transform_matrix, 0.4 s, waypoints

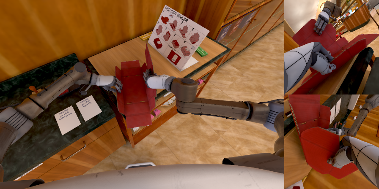R 588 -103 201, 94 0 -33, -6 99 -16, 0, tips 17 43 134, 24 56 135, 5 56 134, -11 55 130. L 600 91 60, 2 -45 -89, 6 89 -44, 0, tips 17 -41 134, 24 -55 135, 6 -53 134, -11 -52 131. Base. Head -6 56. Camera 126 -6 713, 55 -5 -83, -10 -100 0
right matrix: -0.330 -0.057 0.942 0.588 -0.168 0.986 0.001 -0.103 -0.929 -0.158 -0.335 0.201; gripper: 0.000; thumb: 0.017 0.043 0.134; index: 0.024 0.056 0.135; middle: 0.005 0.056 0.134; ring: -0.011 0.055 0.130
left matrix: -0.998 0.058 0.021 0.600 0.043 0.894 -0.446 0.091 -0.045 -0.445 -0.895 0.060; gripper: 0.000; thumb: 0.017 -0.041 0.134; index: 0.024 -0.055 0.135; middle: 0.006 -0.053 0.134; ring: -0.011 -0.052 0.131
base: 0.000 0.000 0.000
head: -0.097 0.979

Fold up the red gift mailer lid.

right matrix: -0.335 -0.058 0.940 0.587 -0.151 0.989 0.007 -0.101 -0.930 -0.139 -0.340 0.199; thumb: 0.023 0.085 0.110; index: 0.019 0.030 0.120; middle: 0.005 0.046 0.129; ring: -0.011 0.053 0.129
left matrix: -0.998 0.057 0.023 0.600 0.040 0.894 -0.446 0.091 -0.046 -0.444 -0.895 0.060; thumb: 0.018 -0.081 0.112; index: 0.019 -0.031 0.121; middle: 0.005 -0.042 0.128; ring: -0.011 -0.046 0.128
